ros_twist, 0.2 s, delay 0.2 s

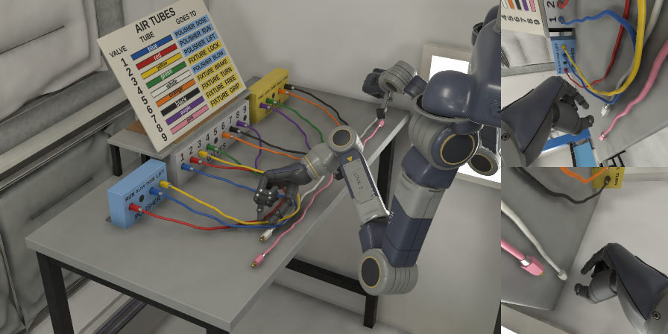R 426 -465 53, -10 -76 -65, 99 -13 0, 10, tips 15 29 124, 15 65 126, 6 43 74, -10 40 66, -21 39 59. L 433 240 51, 3 76 -65, -100 3 0, 5, tips 15 -32 125, 16 -61 126, 6 -43 74, -10 -40 66, -21 -39 60. Base. Camera -170 1330 933, 44 -74 -52, -87 -50 -1

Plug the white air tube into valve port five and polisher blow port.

right_twist: {linear: {x: 0.000, y: 0.000, z: 0.000}, angular: {x: 0.00, y: 0.00, z: 0.00}}
right_gripper: {position: 0.010}
right_thumb: {thumb_x: 0.000, thumb_y: 0.000, thumb_z: 0.000}
right_index: {index_x: 0.000, index_y: 0.000, index_z: 0.000}
right_middle: {middle_x: 0.000, middle_y: 0.000, middle_z: 0.000}
right_ring: {ring_x: 0.000, ring_y: 0.000, ring_z: 0.000}
right_little: {little_x: 0.000, little_y: 0.000, little_z: 0.000}
left_twist: {linear: {x: -0.005, y: 0.082, z: -0.031}, angular: {x: 0.00, y: 0.00, z: 0.00}}
left_gripper: {position: 0.000}
left_thumb: {thumb_x: 0.000, thumb_y: -0.014, thumb_z: -0.005}
left_index: {index_x: 0.001, index_y: 0.016, index_z: -0.007}
left_middle: {middle_x: 0.000, middle_y: 0.000, middle_z: 0.000}
left_ring: {ring_x: 0.000, ring_y: 0.000, ring_z: 0.000}
left_little: {little_x: 0.000, little_y: 0.000, little_z: 0.000}
cmd_vel: {linear: {x: 0.000, y: 0.000}, angular: {z: 0.00}}
